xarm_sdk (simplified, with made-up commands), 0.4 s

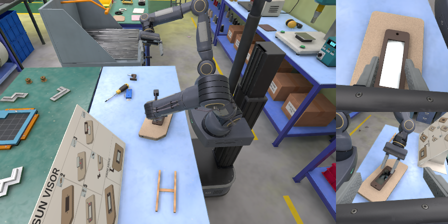R 400 -160 309, -12 91 -41, 94 23 25, 104. L 373 65 72, -16 -69 -71, -97 23 0, 44. Camera 416 802 787, -9 -71 -70, -100 9 4
right.set_servo_cartesian([400.1, -160.3, 309.1, 148.0, -61.4, 132.7])
right.set_gripper_position(805)
left.set_servo_cartesian([372.9, 65.0, 72.2, 180.0, -45.0, -103.2])
left.set_gripper_position(337)

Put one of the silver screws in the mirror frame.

right.set_servo_cartesian([435.6, -169.8, 243.0, 162.7, -47.7, 128.2])
right.set_gripper_position(329)
left.set_servo_cartesian([394.3, 120.6, 81.9, 180.2, -54.2, -89.8])
left.set_gripper_position(184)
